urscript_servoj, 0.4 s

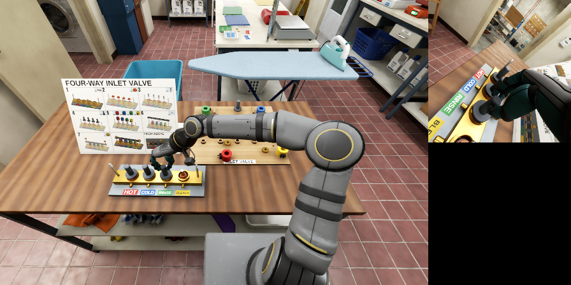R joints 29 45 80 109 -15 33 -39, 355 334 958, -9 12 -99, 6 99 12, 15, tips 12 25 104, 20 53 105, 6 52 105. Torso joints 512. Base. Camera 17 160 1480, 65 0 -76, 1 -100 0
servoj([0.5127, 0.7866, 1.4039, 1.8967, -0.2703, 0.5817, -0.6748])
rq_move(206)
set_thumb([0.012, 0.025, 0.104])
set_index([0.020, 0.053, 0.105])
set_middle([0.006, 0.052, 0.105])
set_torso([0.512])
set_base([0.000, 0.000, 0.0000])

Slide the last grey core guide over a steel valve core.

servoj([0.5466, 0.7642, 1.4392, 1.8781, -0.2488, 0.6152, -0.6607])
rq_move(138)
set_thumb([0.012, 0.014, 0.104])
set_index([0.020, 0.065, 0.105])
set_middle([0.006, 0.065, 0.105])
set_base([0.000, 0.000, 0.0003])
